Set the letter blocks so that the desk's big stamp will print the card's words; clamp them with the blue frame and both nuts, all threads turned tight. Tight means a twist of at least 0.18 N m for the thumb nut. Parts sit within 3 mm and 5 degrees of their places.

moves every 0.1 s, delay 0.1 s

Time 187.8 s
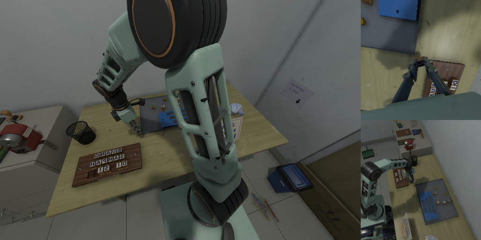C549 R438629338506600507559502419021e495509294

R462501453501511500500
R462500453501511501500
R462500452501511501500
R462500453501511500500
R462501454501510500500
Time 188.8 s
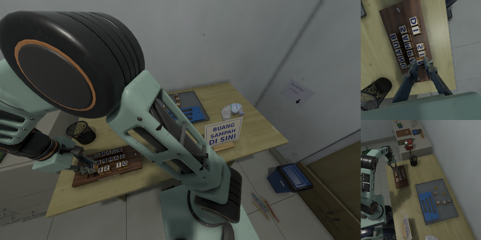C549 R402630294509599510528507404021e473517282

hold
hold
R501507500
R501513500
R500515500
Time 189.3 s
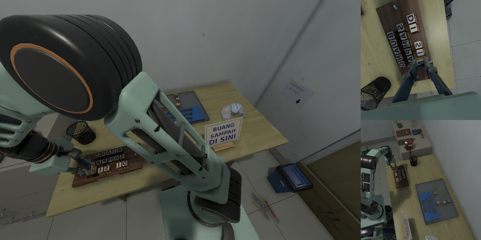C549 R402632294509599510528507404021e472518282

R500513499
R500510499
R500507500
R499504498
R498502496499500501500e498500496
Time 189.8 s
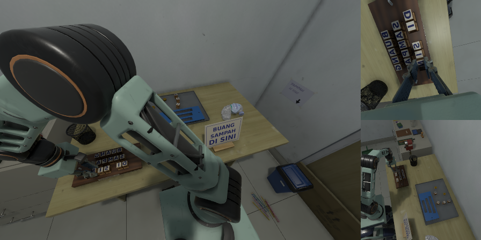C549 R402637294509599510528507404021e470519283

R498504497497500502500e501499499
R501503500494500504500
R502504502493500505500
R502504502494500505500
R501503502
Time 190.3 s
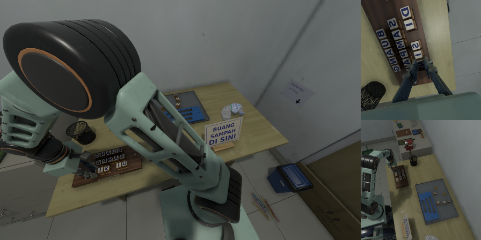C549 R402639294502600502528501404021e473518285

hold
hold
R500501501500500500510
R500501501500500500507
hold
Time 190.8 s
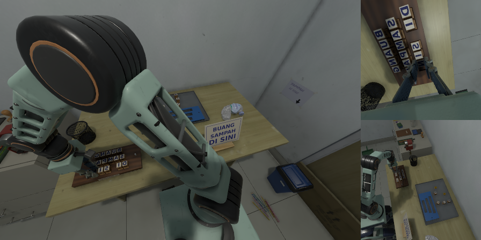C549 R402639294501600500528500404026e473518286

hold
R500496501
R500489500
R504485504500501500500
R510486512500502500500
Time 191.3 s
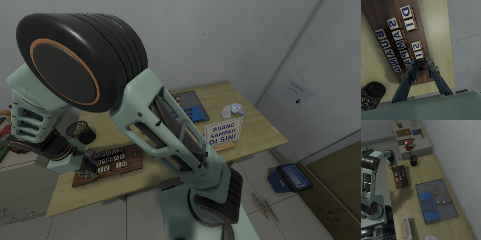C549 R403637294501600500527500404028e475516285

R519491525500504500500
R529495537500506500500
R537498546500508500500
R540499550500508500500
R539500550500508499500
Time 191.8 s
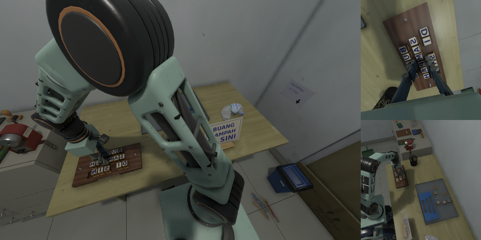C549 R417633312501600500517500401028e486511289

R539500550500508499500
R539500549500508500500
R540500550500508500500
R540500550500508499500
R539500549501508499500
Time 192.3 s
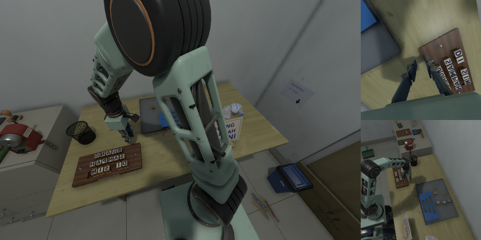C549 R439633339501600499502499400028e494510296

R540500550501508500500
R539500550501508500500
R540501551500508500500e511506522
R539500549500508500500e511508524
R540500550501508499500e510510524
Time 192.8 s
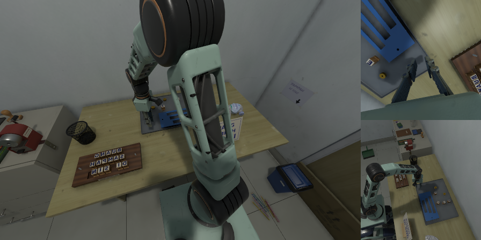C549 R461633366500600499487499401028e500513306

R539500549501508499500
R539500549501508500500
R540500550501508500500
R539501549500508500500
R538502548500508500500
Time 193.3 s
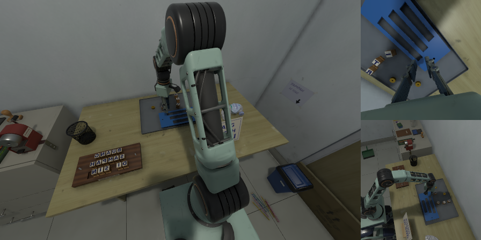C549 R482633392501600499472499404028e505521321

R534504542501507500500
R523506530501505500500
R513506517
R505504507
hold
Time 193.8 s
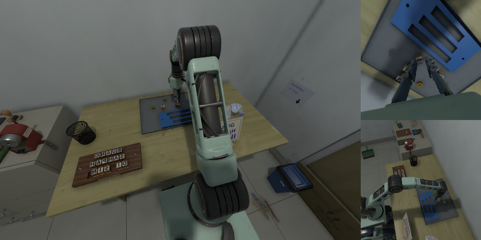C549 R496636409500600498464499407028e509529330

hold
hold
hold
R500506500500500500507
R500511500
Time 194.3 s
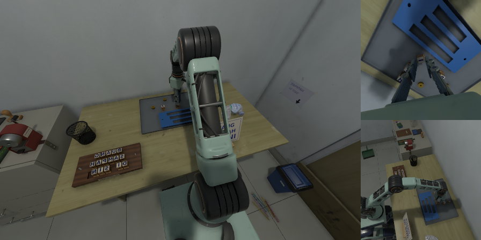C549 R496636409500600499464499407028e508529330

R500514500
R499513500501501499500
R499510500
R500505500500500500500
R501502500
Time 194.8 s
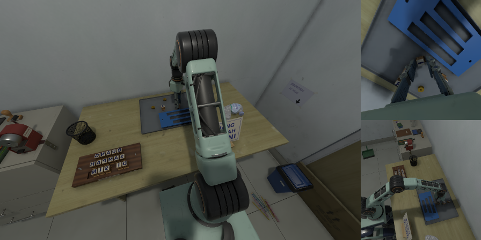C549 R495642409501600500463500407035e508531332

hold
hold
hold
R500500500500500500465
hold
hold
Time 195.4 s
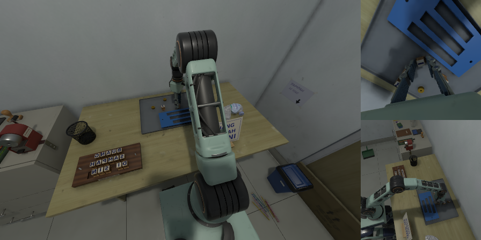C549 R496642409501600499463500407028e508531332

hold
hold
hold
R500499500
R500493500
R500486500
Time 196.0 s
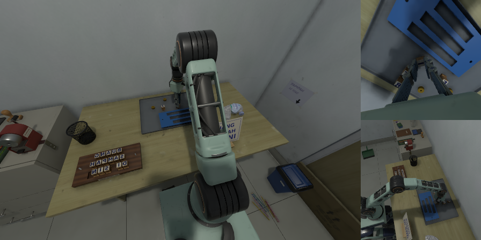C549 R496641409501600499463500407021e508531331

R500479500
R499477499500499500500
R493478493500493500500
R486482484500485500500
R475489471500473499500
